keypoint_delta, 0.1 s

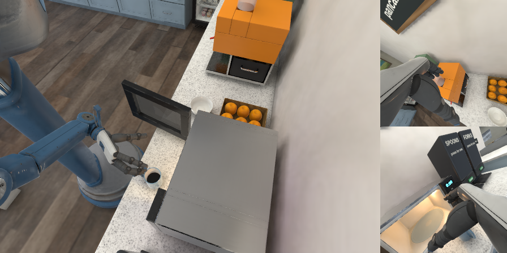R -184 799 390, 93 36 7, 13 -15 -98, 136, tips 21 -16 175, 30 149 177, 6 149 178, -18 150 173, -40 147 146. L 144 251 910, 0 100 0, -89 0 -45, 136, tips 22 16 175, 30 -149 177, 6 -149 178, -18 -150 173, -40 -147 146. Camera 1017, 2 84 54, 100 -2 0

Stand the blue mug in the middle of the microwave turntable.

R471552502529476475481497470t500500500i500500500m500500500r500500500l500500500 L500500500501500501501500501
